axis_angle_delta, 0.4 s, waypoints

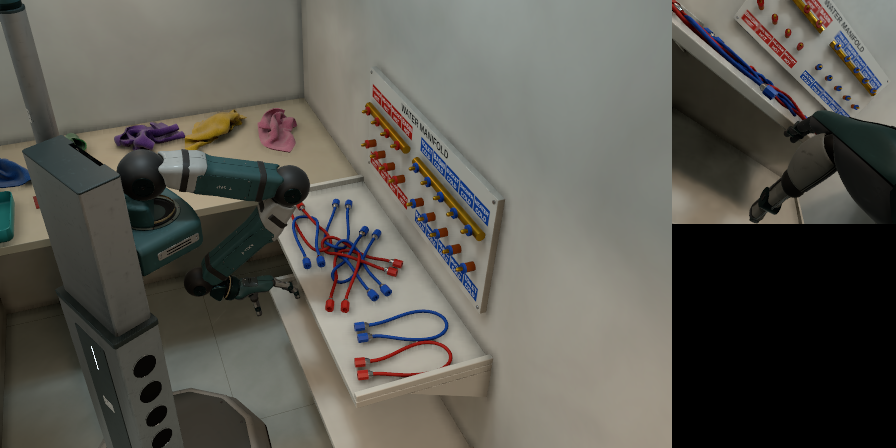R 307 -140 737, 41 -24 -88, 72 -51 47, 96, tips 15 -12 123, 21 106 124, 4 106 125. Base. Camera -592 -1247 2046, 58 56 -59, 70 -72 0

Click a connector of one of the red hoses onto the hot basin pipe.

position: 0.0 0.0 0.0
base: 0.8 0.0 0.0
